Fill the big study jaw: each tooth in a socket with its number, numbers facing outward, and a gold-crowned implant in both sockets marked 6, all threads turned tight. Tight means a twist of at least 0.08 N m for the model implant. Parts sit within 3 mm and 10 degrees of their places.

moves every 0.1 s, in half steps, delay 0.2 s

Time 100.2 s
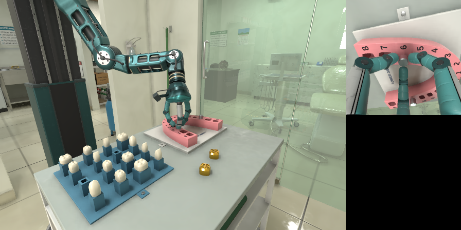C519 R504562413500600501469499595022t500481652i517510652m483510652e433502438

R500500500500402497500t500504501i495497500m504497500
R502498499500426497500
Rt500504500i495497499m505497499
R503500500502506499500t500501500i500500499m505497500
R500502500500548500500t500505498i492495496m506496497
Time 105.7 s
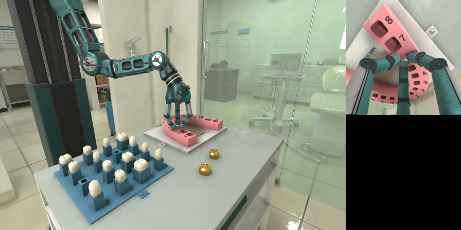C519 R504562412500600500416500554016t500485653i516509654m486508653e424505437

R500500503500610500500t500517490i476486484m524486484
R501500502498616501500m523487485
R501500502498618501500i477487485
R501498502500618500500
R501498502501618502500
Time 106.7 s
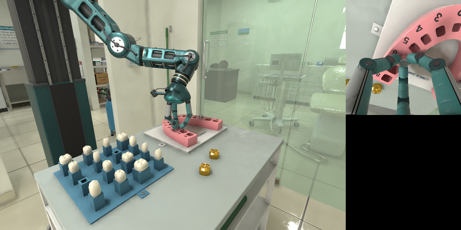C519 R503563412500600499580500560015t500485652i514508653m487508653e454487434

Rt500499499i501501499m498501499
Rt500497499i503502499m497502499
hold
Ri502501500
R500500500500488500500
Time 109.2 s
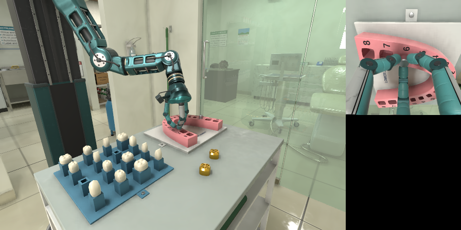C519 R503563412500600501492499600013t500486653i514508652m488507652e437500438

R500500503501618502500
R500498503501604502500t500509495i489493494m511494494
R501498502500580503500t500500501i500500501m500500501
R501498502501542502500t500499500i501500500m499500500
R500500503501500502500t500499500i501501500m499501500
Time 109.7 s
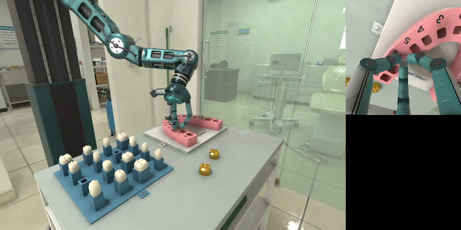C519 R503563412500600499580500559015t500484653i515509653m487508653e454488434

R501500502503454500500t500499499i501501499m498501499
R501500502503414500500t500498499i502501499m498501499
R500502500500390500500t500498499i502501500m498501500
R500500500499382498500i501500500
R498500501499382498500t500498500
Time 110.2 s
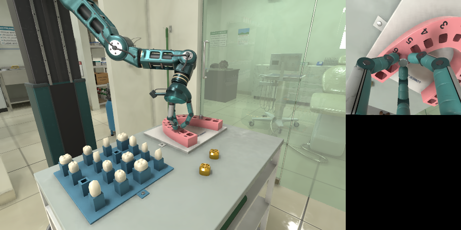C519 R504563413500600501538499593020t500482652i517510652m484509652e446495437

R497500500500382500500t500499500m499501500
R499502498500384500500
R500502500500386497500
R500500500500400497500t500505500i496498500m504498500
R500500500500422497500
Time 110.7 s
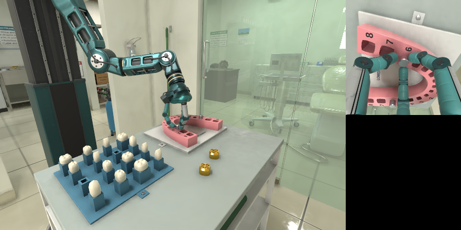C519 R504563413499600500435499576022t500480652i517510652m483510652e428504437

R500500500500456497500t500505500i499499500m504498500
R502500499502498499500t500505500i501501500
R500502500501540502500t500505497i492496496m507496496
R498502501501578502500t500509495i484491492m514492492
R498502501500600500500t500511493i482490490m516491490
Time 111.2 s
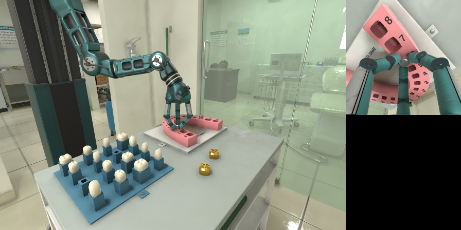C519 R504563413500600500423499564015t500486652i515509652m487508652e425505437

R498500501500612500500t500513493i481489489m517490490
R500500503500618500500t500514492i480488487m519490488
R500500503498620501500t500515492i479488487m520489487
R500500503500618503500
R500500503501618502500
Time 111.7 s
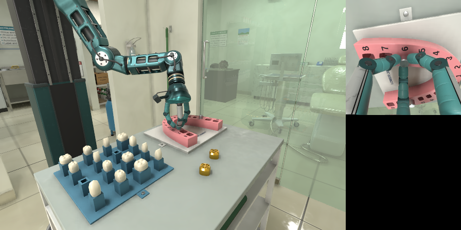C519 R503563412501600500519500598013t500486652i514508652m488507651e439499438

R500498503501610502500t500510495i486492492m513493492
R501498504500588503500t500502499i496498499m503498499
R501498504500554503500t500499500i501500500m499500500
R500498503501512502500t500499500i501501500m499501500
R500500503503468500500t500499499i501501499m498501499
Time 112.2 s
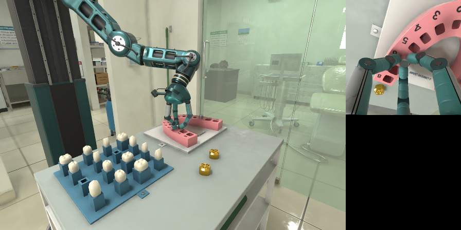C519 R503563412500600499581500559016t500484652i515509652m487508652e455487434

R500500503503424500500t500499499i501501499
R501500502500396500500
R500500500499386498500i500500501
R499500498500382500500
R499500498500382500500i499500500
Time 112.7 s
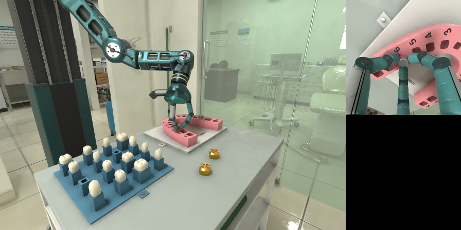C519 R504563413500600501524499597020t500482652i517510652m485509651e443497437

R500500500499382498500
R498502501500384497500m499500501
R499500498502392499500t500501501i498499500m500500501
R500500497500414497500t500503501i501500500m502499501
R502500499499444498500t500503501m503498501
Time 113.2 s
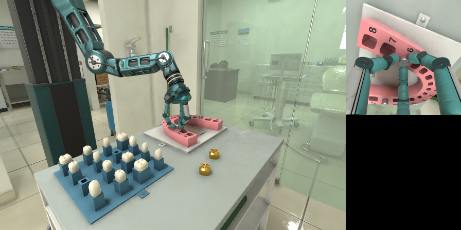C519 R504563413499600500420499560019t500483652i516509652m485509652e426505437

R500502500500486500500t500504500m504498500
R500502500500528500500t500505500m499500500
R498502501500568500500t500501500i499499500m503498499
R497502500501594502500t500507496i491495496m511493494
R497502500501608502500t500514492i483490491m519489489
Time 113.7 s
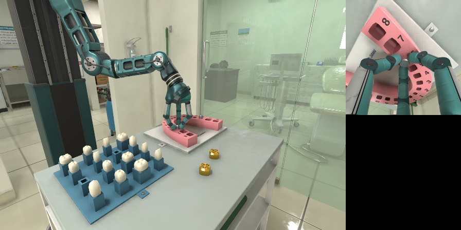C519 R504563413500600500426500568017t500486653i517510652m486508653e426505437

R498500501500616500500t500518490i480488488m521488487
R498500501498618501500
R497500502498618501500m519489487
R498498504501616502500t500516491
R498498504501614502500t500513493i485491491m516491490
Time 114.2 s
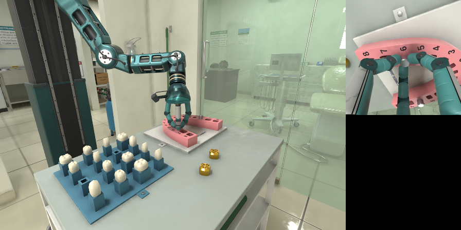C519 R504563412501600500524500597013t500487652i515509651m488507652e442497437

R498498504501594502500t500505498i494496497m506496497
R499498506501568502500t500499500i501500500m499500500
R499498506501538502500t500499500
Rt500499500i502501500m499501500
Rt500499499i502501500m499501499
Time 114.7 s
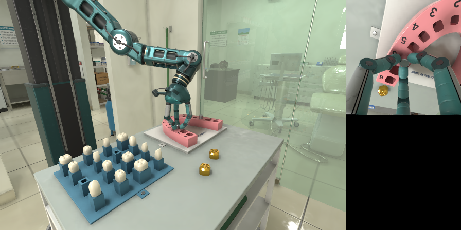C519 R503563412500600499584501555017t500484653i516509652m486508653e456486433

Rt500498499
R503500500502498499500i500500499m500500499
R502500499502486499500i498499500
R500500497500468500500
R500500500500434500500
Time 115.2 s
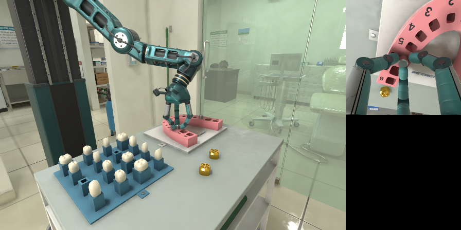C519 R503563413500600500582500558020t500482652i517510651m485509652e455487433

R501500502502402499500t500499500m499501500
R498500501500386500500i501500500
R500500500499382498500t500499500
R499500498499382498500
R499500498499382498500
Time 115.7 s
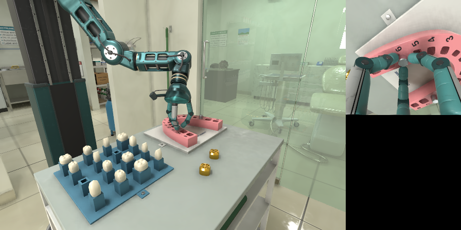C519 R504563413499600501508499600021t500481652i516509652m484509652e440498438

R500502500500384497500i501500501m499501501
R500502500502388499500t500501501i500500501m500500501
R500500500500408497500t500504500i497498500m503498500
R503498500500432497500t500505500i495497500m505497500
R500500500502472499500t500505500
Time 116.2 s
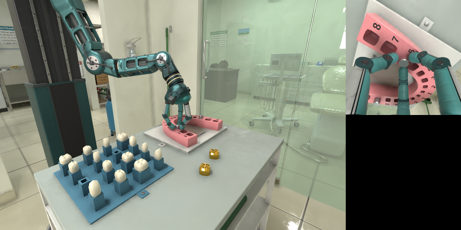C519 R504563413500600500419500559020t500482653i516509653m484509653e425505437

R500500500502516499500t500505500i500500499m502499500
R500502500500556500500t500505498i492495496m507496496
R500502500500588500500t500510494i485491491m514492491
R498502501500606500500t500512492i481489489m517490489
R498500501500614500500t500514492i480489488m518490489
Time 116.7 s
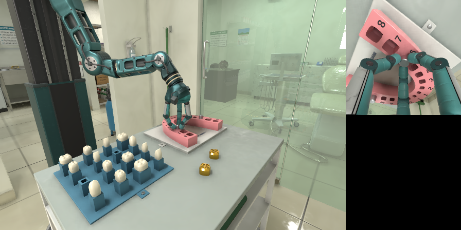C519 R504563412500600501436500576014t500486653i515508652m487507652e427505437

R500500503500618503500t500515492i479488487m519489488
R500500503500620503500t500516491m520489487
R500500503501620502500i479488487
R500500503501618502500t500515492i480488488m519489488
R500498503500600503500t500507497i490494495m509495495
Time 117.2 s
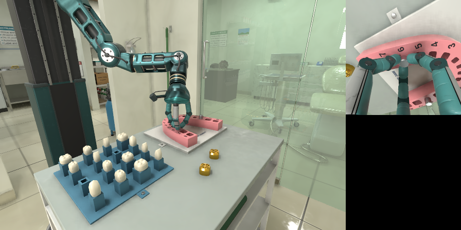C519 R503563412501600500539499592013t500486652i514508652m488507652e445495437

R500498503500574503500t500499500i500500501m500500501
R500498503501536502500t500499500i501500500m499500500
R501500502503494500500t500499500i501501500m499501500
R501500502503450500500t500499499i502501499m498501499
R501500502500410500500t500499499
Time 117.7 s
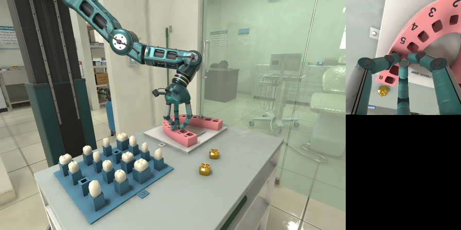C519 R503563412500600500579500562017t500483652i515509653m486508652e454487434

R500500503500388500500
R498500501500384500500
R499500498499384498500
R499500498499382498500
R499500498500384500500
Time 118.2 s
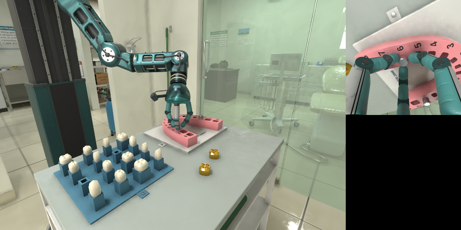C519 R504563413499600500481499598020t500482652i517510652m485509652e437500438

R500502500502386499500t500499500m499501500
R500502500500400497500t500503501i497498501m503499501
R500500500500424497500
R500500500500460497500t500504501i496498500
R502500499502502499500t500505500i499500499m505497500
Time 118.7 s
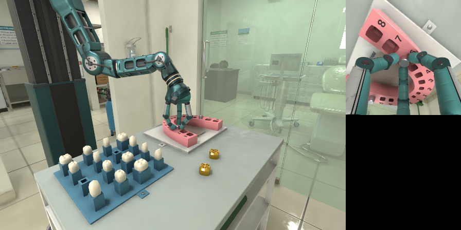C519 R504563413499600500414500551017t500484652i516509653m486508653e424505437

R500502500501544502500t500503499i495497498m504497498
R498502501501580502500t500509495i486492493m513493493
R498502501500602500500t500513492i481489489m517490488
R500502500500612500500t500515492i480489488m518490488
R500500500498618501500t500516491i479488487m520489487
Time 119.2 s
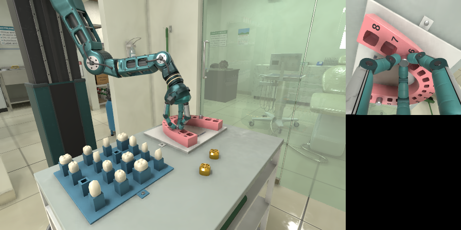C519 R504563413500600501447499585013t500486652i514508653m488507652e429504438

R500500503498620501500t500516491i478487486m520488486
R500500503500620503500
R500498503501618502500
R500498503501608502500t500510495i486492493m513493493
R498498504500586503500t500502500i497498499m501499500
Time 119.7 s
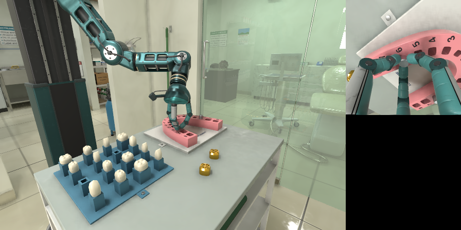C519 R504564412501600500551499586012t500486652i514508653m489506651e448493436

R498498504501552502500t500499500i500500499m498501501
R497498502501508502500i501500499m498501500
R498500501501464502500t500500499i501501500m498501500
R501500502503420500500t500499499i502501500m498501500
R501500502502394499500t500498499i502501500m498501500
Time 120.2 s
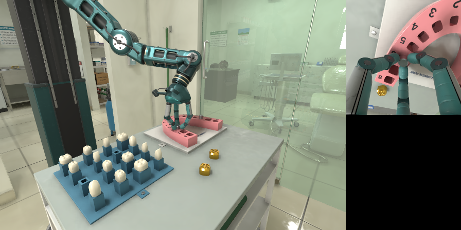C519 R503563413500600500574500568018t500483653i515509652m486508652e453489434

R499500498499386498500
R499500498499382498500
R499500498499382498500m499501500
R499500498499384498500
R500502500500386500500
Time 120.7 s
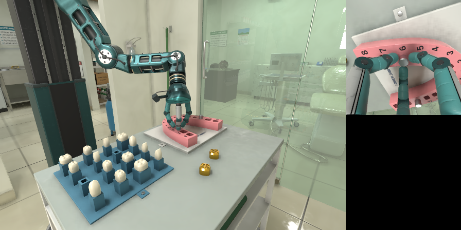C519 R504563413500600501477499597022t500481652i517510652m484509652e434501438

R500500500500396497500t500503501i497498500m503498500
R500500500500416497500t500504501i496498500m504498500
R502500499500446497500t500504500i496498500m504498500
R502500499502490499500t500506500i499500500m504497500
R501500502502532499500t500504498i494496497m506497497
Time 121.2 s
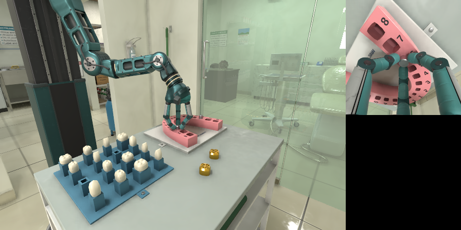C519 R504563413500600500412500548017t500484653i515509653m486508653e424506436

R500502503500570500500t500510495i486492492m514492492
R498502501501596502500t500516491i478487486m520488486
R500500500501610502500t500517490m520489486
R500500500498618501500i478487486m519489487
R498500501498620501500t500516491i478487486m518490489
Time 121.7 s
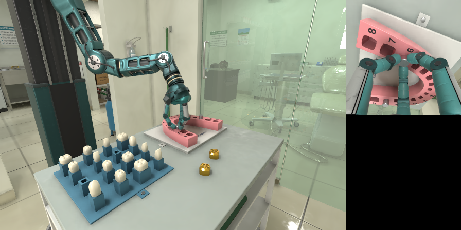C519 R504564413500600501470499595012t500486652i514508652m489506651e431503438

R498498501498620501500
R497498502500620503500
R495498504501616502500t500512494i483490490m512493493
R495498504502594503500t500504498i494496497m504498498
R494498505502566503500t500499500i499500500m499501500
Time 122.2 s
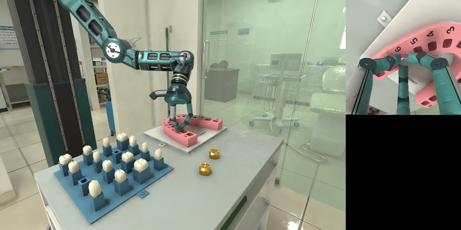C519 R504563412501600499563500577012t500486652i516509653m491505651e451491435

R493498508502536503500t500499500i500500499m498501500
Rt500499500i501501500m498501500
Rt500499499i502501500
Rt500499499i501501500m500500499
R501502502500498500500
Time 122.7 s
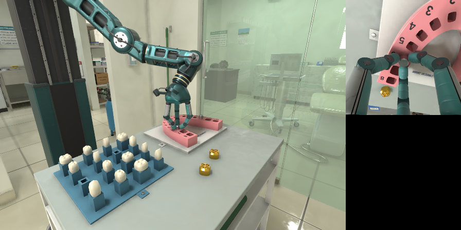C519 R503563412500600500584500554019t500483652i517510653m486508652e456486433

R500500500500484500500
R500500500502464499500m501499499
R500500500502432499500
R500500500500400500500
R500500500499384498500
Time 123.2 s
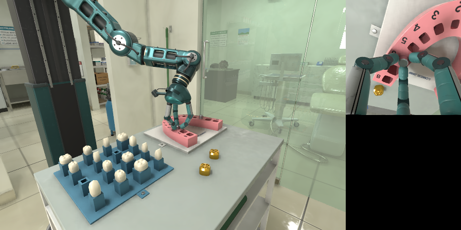C519 R504563413500600501557499582020t500482652i518510653m487508651e452490435

R498500501499384498500
R497500500499382498500
R500502500500382500500
R500502500502384499500
R500500500500388497500t500500501i498499500m497502502
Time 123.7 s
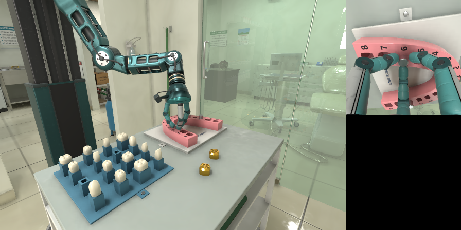C519 R503563413499600500463499593020t500482652i518510653m486508651e432502438

R500498497499410496500t500503501i496497500
R502500499500436497500t500504501
R503500500502478499500t500505500i495497500
R503500500502518499500t500503499i497498499m503499499
R501502502502560499500t500507496i489494494m510494495
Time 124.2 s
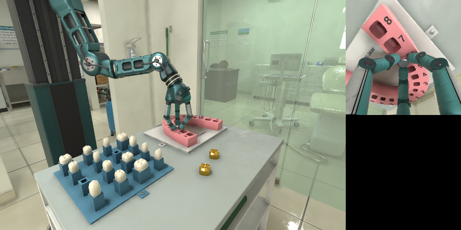C519 R504563412500600500413500550017t500485653i515509654m484509652e424506436

R500502503500592500500t500513493i482490489m517490491
R500500503500608500500t500516491i478487485m519489488
R500500503500616500500
R501500504500620500500
R501498502500620503500m517490489
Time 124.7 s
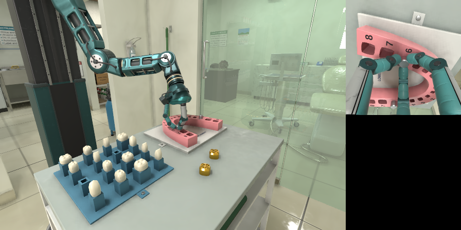C519 R503564412501600501485499599013t500486652i513508652m487507651e433502438

R501498504501620502500i479488487m518490489
R502498503498620501500t500514492i481489488m516491490
R502498503500602503500t500507497i491495495m508496496
R501498502501576502500t500501500i500500501m500500501
R501498502501546502500t500499500i501501500m499501500
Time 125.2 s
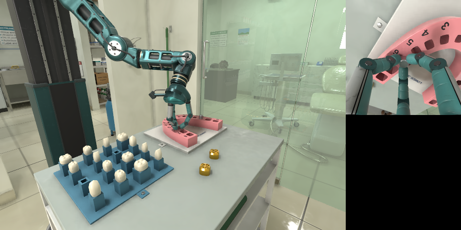C519 R503563412500600500576500566014t500485652i514508652m487508651e452489435

R500498503501520502500i501501500m498501500
Rt500499499i501501499m498501499
hold
R500498500t500500499
R502490499499496498500
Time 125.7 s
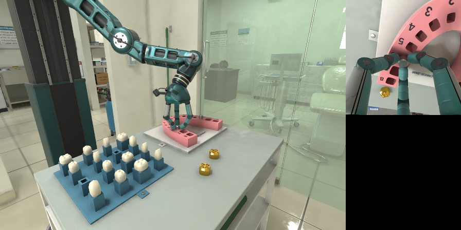C519 R503563413500600500584500554019t500482652i516509652m484509651e456486433

R502476499500490497500t500500499i501501500m499501500
R499464498501476494500t500492500i506504500m493504501
R499454498498460491500t500491500i507504500
R504448482497462490500t500493501
R514446456497478492500m497501501
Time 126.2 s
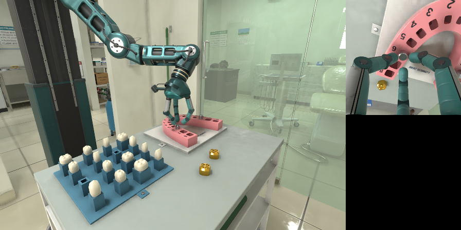C519 R504556412504600500573497568031t500476652i520512652m479512651e449492435

R510460426498502497500
R497482403498524501500
R480494394498534501500
R466498395498534501500
R451498402498530501500
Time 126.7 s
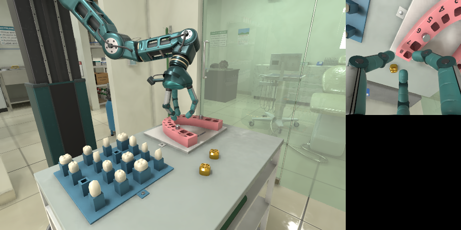C519 R504547392507600498577496564037t500473652i523513652m477513652e450489425

R440498407499528498500
R432500414499526498500
R428500414499526498500
R426500416498526497500
R424500417498524497500
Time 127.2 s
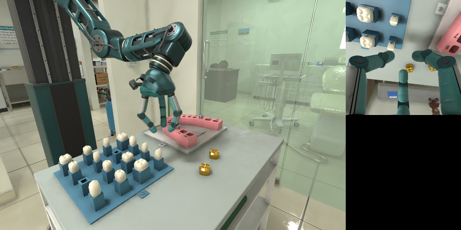C519 R487547366507600496591495542037t500473652i523513652m477513652e444489412

R426504418498524497500
R431510419498522497500
R448524434497516500500
R466540453497512500500
R483550475
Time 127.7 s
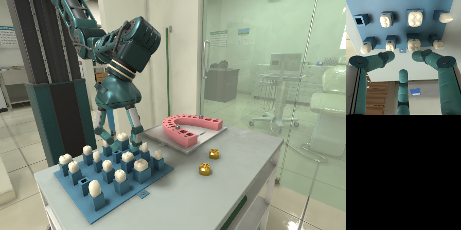C519 R468551344509599492597493521037t500473652i523513652m477513652e436488401

R495548491
R502540499
R501534502500502500500
R501528502
R500520500
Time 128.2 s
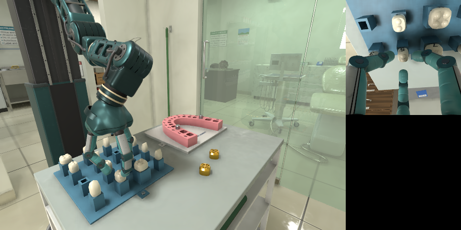C519 R467562342509599492598493519037t500473652i523513652m477513652e437485397

R500514500
hold
hold
Rt500501500m501500500
R498500501t500505500i497498500m504498500
hold
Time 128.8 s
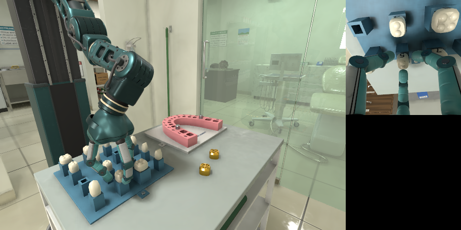C519 R467565341509599492598493519037t500473652i523513652m477513652e438483396

Rt500505500i497498500m504498500
Rt500505500i496498500m504498500
Rt500505500m504498500
Rt500505500i496498500m504498500
Rt500500499i496498501m501500500
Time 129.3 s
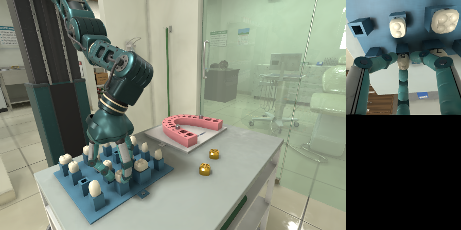C519 R466565341509599492598493519025t500480653i519511652m482510653e438484396

Rt500502499i499500500m502499499
Rt500508497i494496497m508495496
Rt500512495i489494493m513492493
R500490500
R500474500
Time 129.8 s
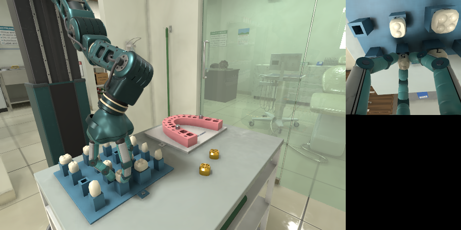C519 R466565341509599492598493519021t500482653i517510652m483510652e438484396

R500456500m511493495
R501442502
R507432515500492500500t500512495i488493494m513492494
R514430534501482502500t500513494i486492492m515491492
R527448563501470502500t500514494i485491492
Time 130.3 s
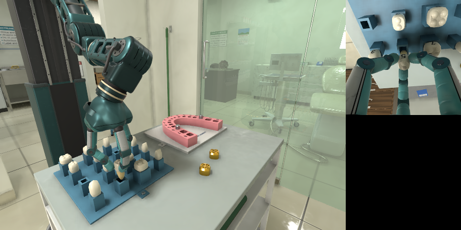C519 R467554342509599492598493519020t500483652i516509652m484509652e435488400

R538474587501460502500
R543492603500452503500
R546498607500450503500
R544502605501450502500
R543502603503450500500
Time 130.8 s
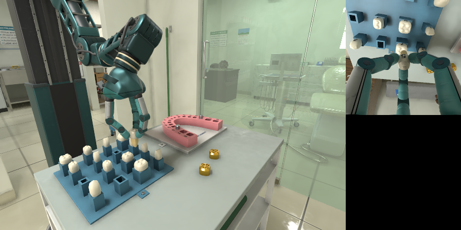C519 R476545363510599495586494551020t500483653i516509652m484509652e433497416

R543502603503450500500
R544500605502450499500t500511495i488493494m512493494
R544500605502450499500t500510496i490494495m511493495
R546500604502450499500m511493495
R542504599502454499500i490493495
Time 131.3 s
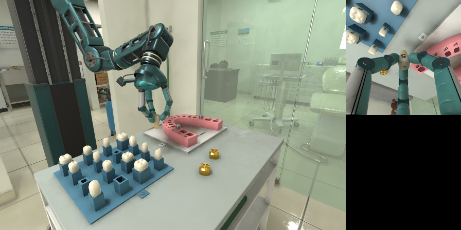C519 R489545394510600501549494587020t500483653i516510652m484509652e431502431

R538506587502458496500t500510495i489493495m511493494
R530514571502466496500t500512494i488492493m513492493
R522522554502474499500i487492493
R514528534502484499500t500511495i488492494m512493494
R508530517502492499500i488492494
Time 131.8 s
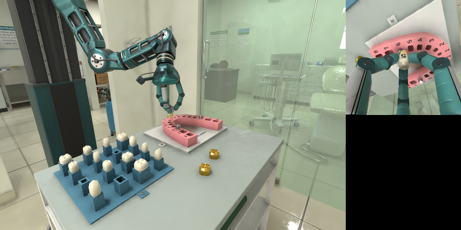C519 R498547415510599505517494598020t500483653i516510652m484509652e431503439

R502526506i488492494
R500520500i488492494
R499512498
R500504500
hold
